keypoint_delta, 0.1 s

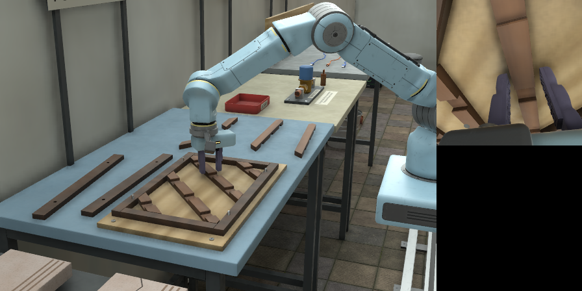R -37 496 1287, 0 100 0, 92 0 39, 32. Base. Camera 530, 0 32 95, 100 1 0

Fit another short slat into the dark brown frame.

R501479505502500504494500499
